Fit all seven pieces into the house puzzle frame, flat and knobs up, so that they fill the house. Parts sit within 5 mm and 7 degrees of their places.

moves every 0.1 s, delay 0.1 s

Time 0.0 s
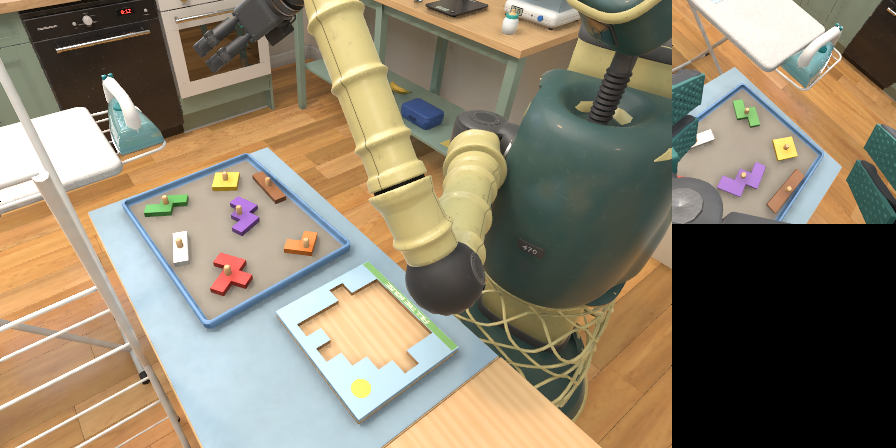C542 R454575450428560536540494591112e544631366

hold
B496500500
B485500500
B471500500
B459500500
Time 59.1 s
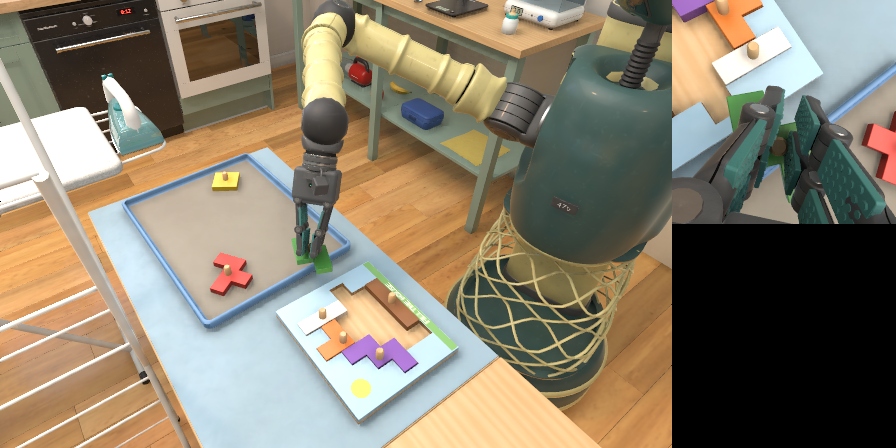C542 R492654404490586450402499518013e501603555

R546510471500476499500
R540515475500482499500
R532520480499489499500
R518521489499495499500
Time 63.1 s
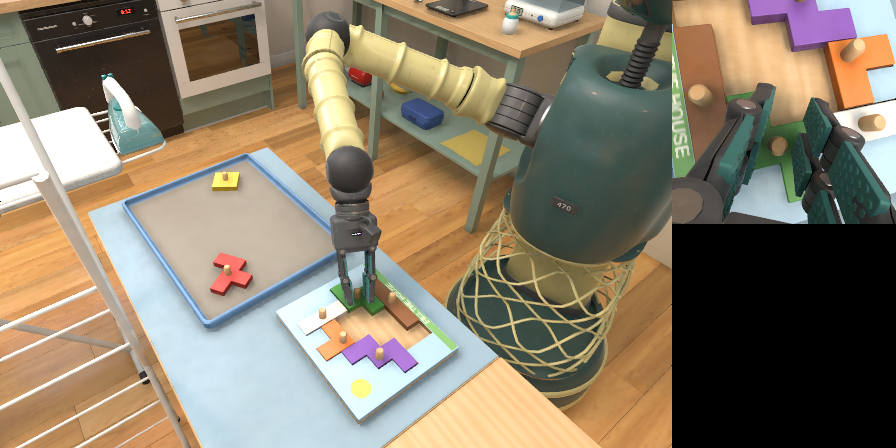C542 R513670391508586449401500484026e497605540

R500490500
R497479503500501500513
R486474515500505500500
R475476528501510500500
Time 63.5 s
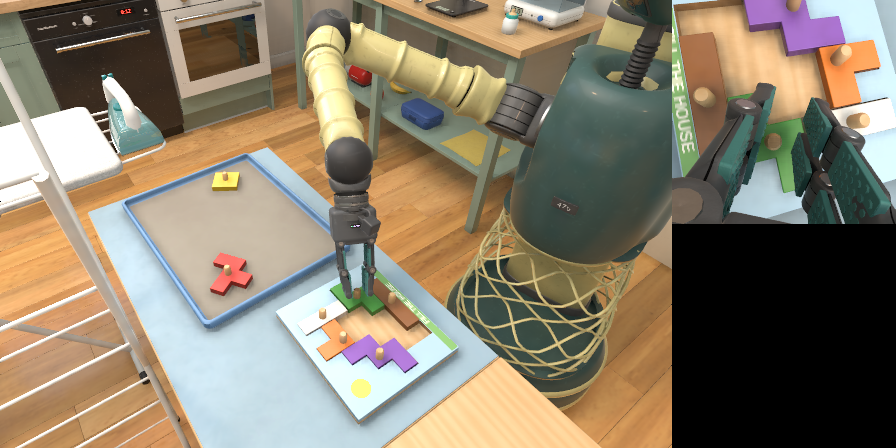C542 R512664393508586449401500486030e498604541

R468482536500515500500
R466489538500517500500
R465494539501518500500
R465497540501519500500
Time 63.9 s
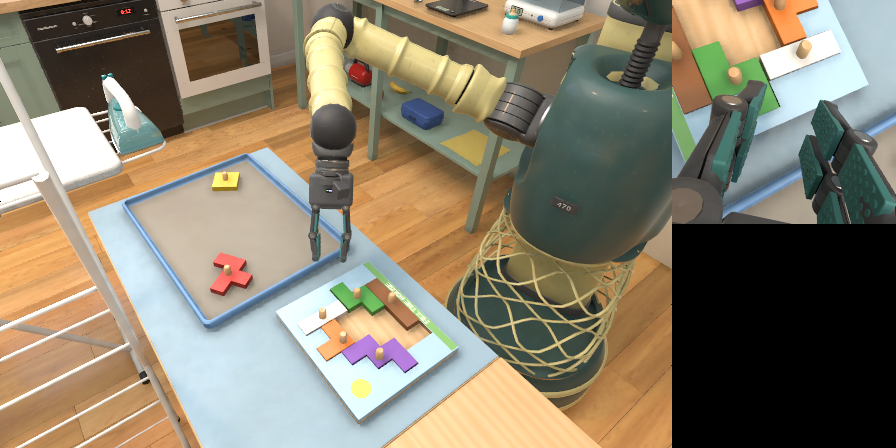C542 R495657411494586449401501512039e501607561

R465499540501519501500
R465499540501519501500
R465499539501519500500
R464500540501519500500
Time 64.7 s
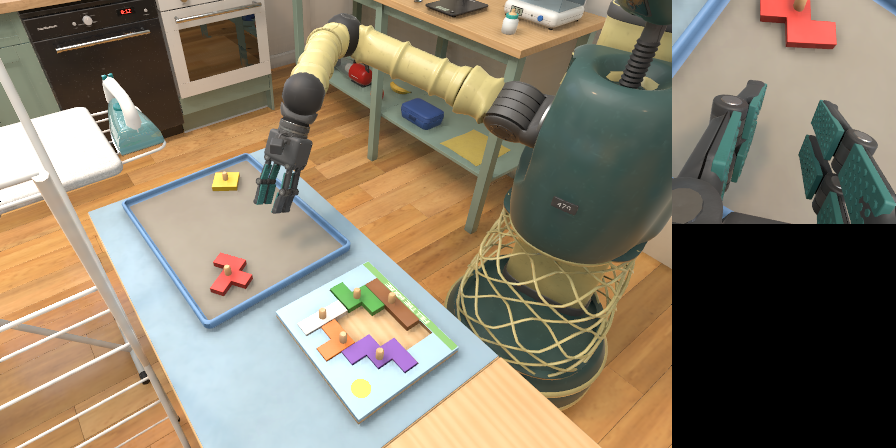C542 R466657445469586459421501562039e507620584

R464500540501519501500
R465500540501519501500
R465500540501519500500
R465501540501519500500
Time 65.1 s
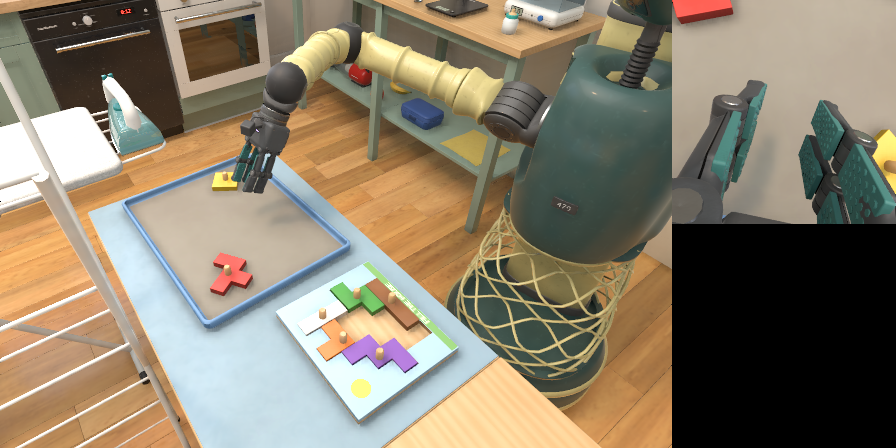C542 R451657463459586470441501581039e510629592

R465502540501520501500
R466503540501519501500
R467505537501516500500
R471507532501513500500
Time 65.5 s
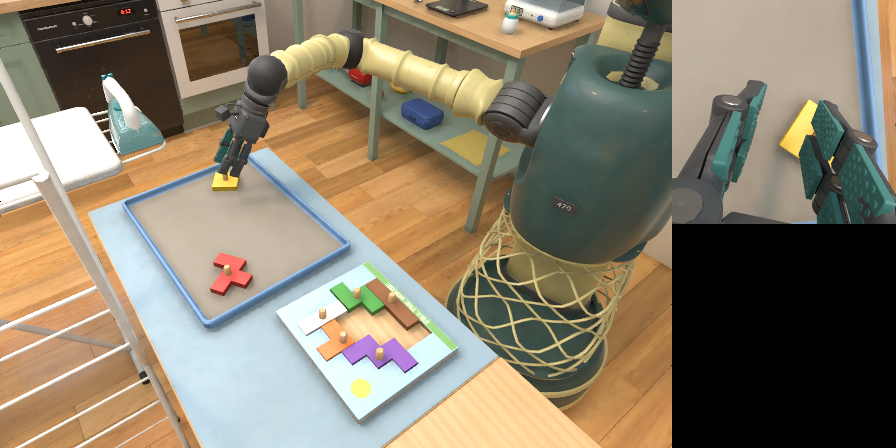C542 R436658481453586482466501594039e512635597

R481509522
R491510511501503501500
R498505503
hold
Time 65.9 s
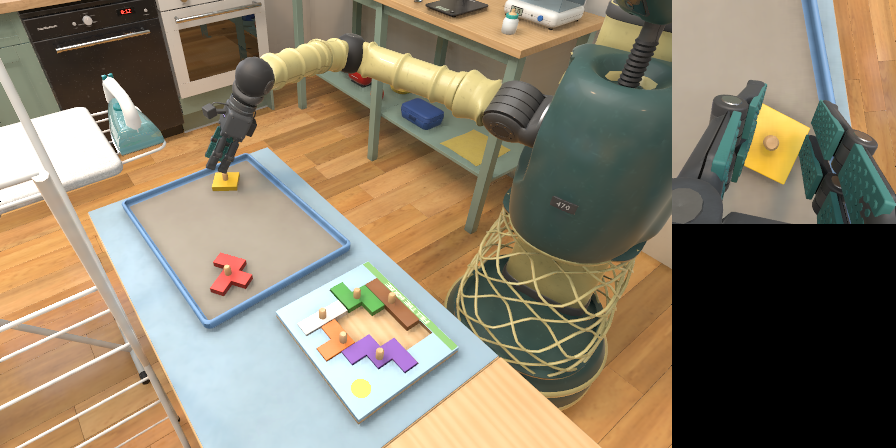C542 R428662490452587487475500597039e513639599

R502498498
hold
hold
hold
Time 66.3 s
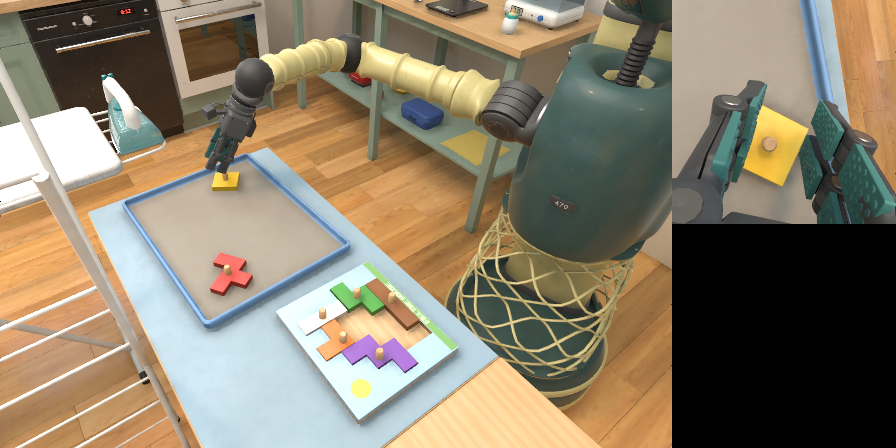C542 R428662489451586488475500597039e513639599

R502499499
R502499499
hold
hold
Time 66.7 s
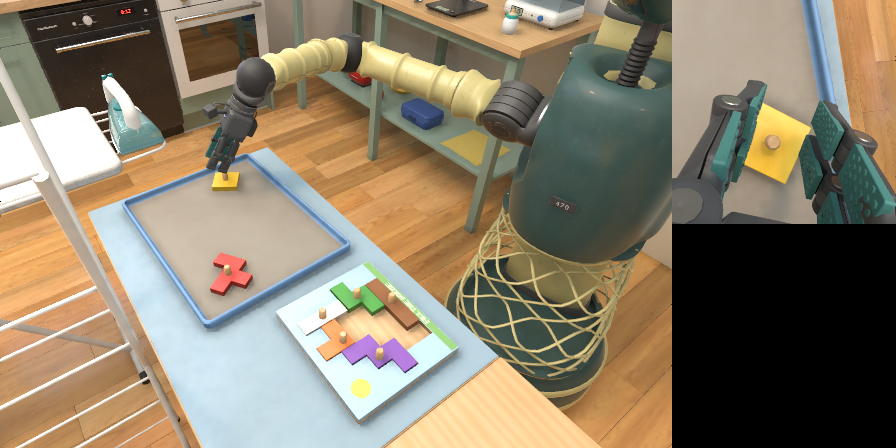C542 R429662489451586488475499597039e513638599

hold
hold
R499508501499500500489
R499514501
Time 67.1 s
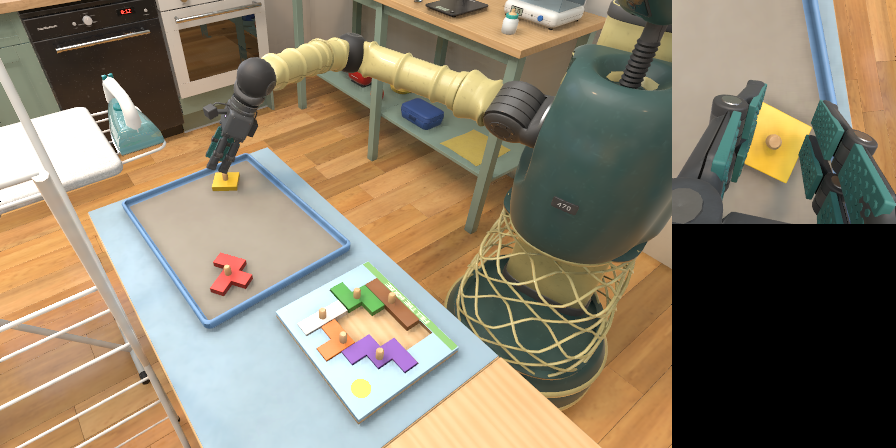C542 R429662489451586488475499597039e513639599

R499517500
R501515499
R502512499
R502508499
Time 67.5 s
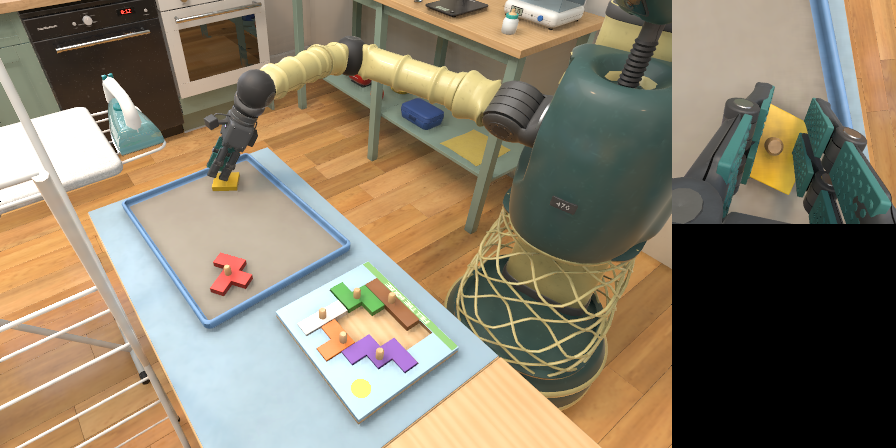C542 R428670489451586487475500597028e513641600

hold
hold
R502501499500500500490
R501501499500500500472
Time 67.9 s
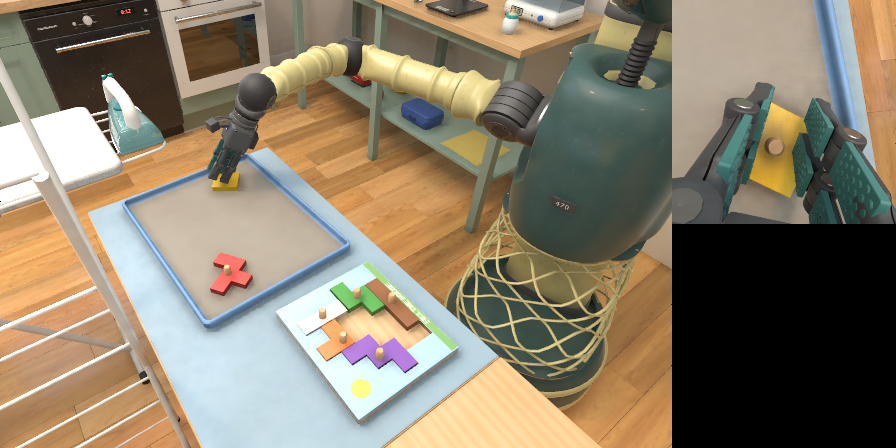C542 R428671489451586487475500597027e513642600

hold
hold
hold
hold
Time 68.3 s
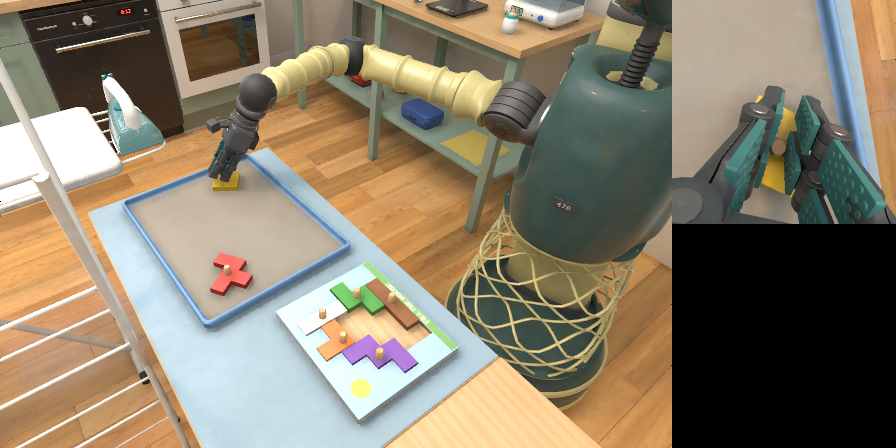C542 R429671489451586487475500597013e514642600

hold
R500491501500500500500
R501481498
R509470488500499500500
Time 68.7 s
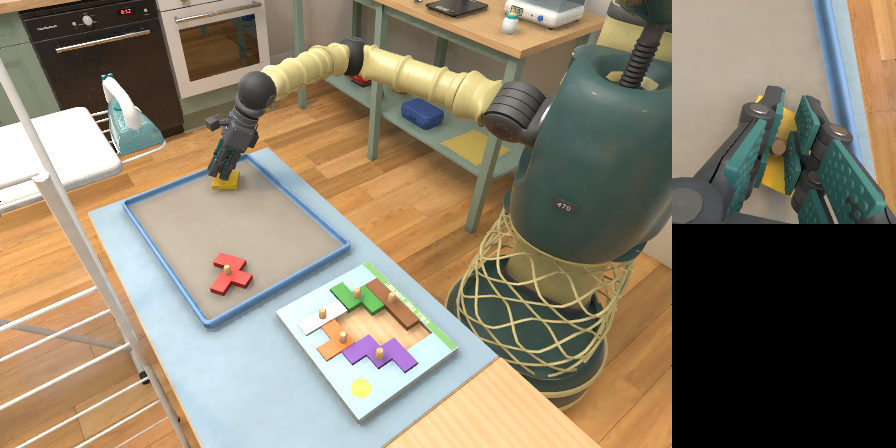C542 R428669489451586487475501597013e514642600

R518466477500498500500
R526472467501496500500
R532480460500494500500e493480485
R534487457500493501500
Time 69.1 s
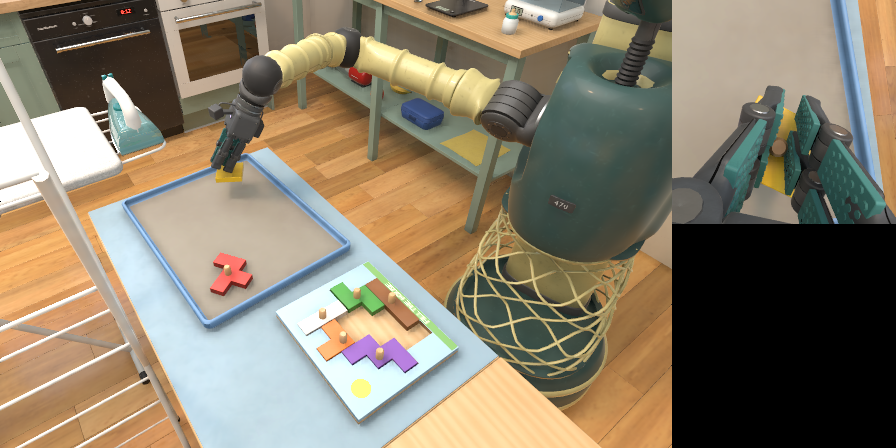C542 R436657479452586485471500596013e511633595

R534492458500493500500
R533495458500493500500
R532498459499493499500
R530501460499493499500
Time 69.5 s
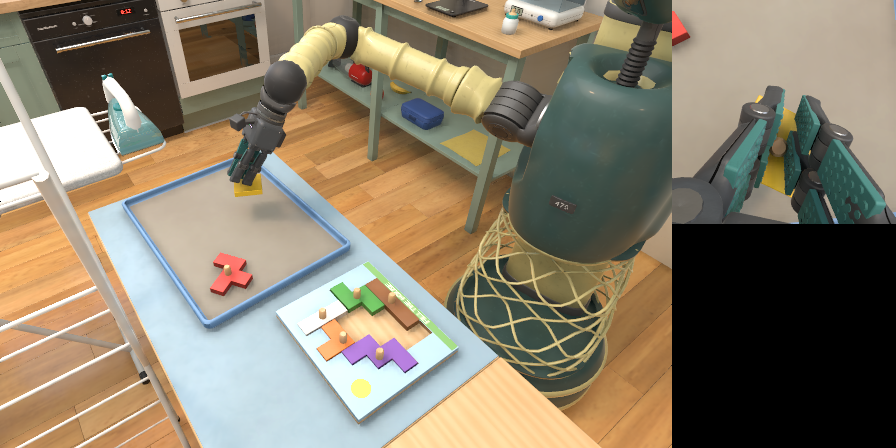C542 R451653459453586480461500592013e508622587

R528502462499493499500
R527503462499494499500
R529501461499493499500
R532499459500493500500
